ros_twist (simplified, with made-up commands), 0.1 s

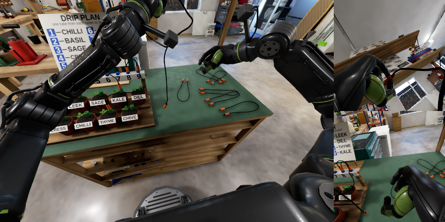R 495 -235 273, 20 68 -71, 96 -28 0, 19, tips 16 23 107, 17 71 108, 7 44 74, -10 40 66, -21 39 59. L 564 -115 474, 85 -49 -21, -11 22 -97, 2, tips 18 -34 106, 18 -57 108, 7 -45 63, -10 -43 56, -22 -41 51. Base. Camera 100 -19 490, 65 -14 -74, -21 -98 0

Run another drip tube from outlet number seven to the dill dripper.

right_twist: {linear: {x: -0.041, y: 0.009, z: -0.030}, angular: {x: 0.00, y: -0.04, z: 0.38}}
right_gripper: {position: 0.019}
right_thumb: {thumb_x: 0.000, thumb_y: 0.000, thumb_z: 0.000}
right_index: {index_x: 0.000, index_y: 0.000, index_z: 0.000}
right_middle: {middle_x: 0.000, middle_y: 0.000, middle_z: 0.000}
right_ring: {ring_x: 0.000, ring_y: 0.000, ring_z: 0.000}
right_little: {little_x: 0.000, little_y: 0.000, little_z: 0.000}
left_twist: {linear: {x: -0.003, y: 0.009, z: 0.241}, angular: {x: -0.21, y: -0.14, z: 0.00}}
left_gripper: {position: 0.000}
left_thumb: {thumb_x: 0.000, thumb_y: 0.000, thumb_z: 0.000}
left_index: {index_x: 0.000, index_y: 0.000, index_z: 0.000}
left_middle: {middle_x: 0.000, middle_y: 0.000, middle_z: 0.000}
left_ring: {ring_x: 0.000, ring_y: 0.000, ring_z: 0.000}
left_little: {little_x: 0.000, little_y: 0.000, little_z: 0.000}
cmd_vel: {linear: {x: 0.000, y: 0.000}, angular: {z: 0.00}}
